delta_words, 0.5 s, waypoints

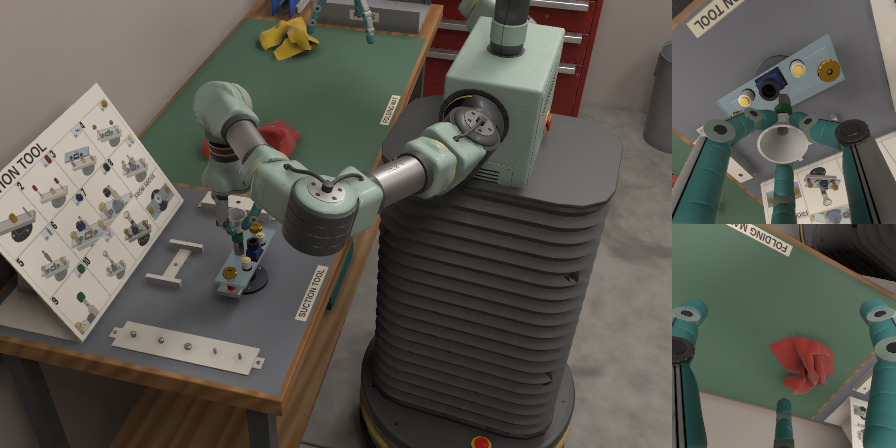R 22 725 1620, 0 100 0, -36 0 -93, 142, tips 0 -82 147, 71 41 147, -71 41 147. L -182 850 1063, 0 100 0, -27 0 -96, 12, tips 0 14 145, 14 -7 146, -11 -6 145. Base. Camera 1784, 0 63 78, 100 0 0

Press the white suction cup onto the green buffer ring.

R right 0 tipaway 0 L down 16 tipaway 0 close 12t500489495i485510491m514506493 B500500500
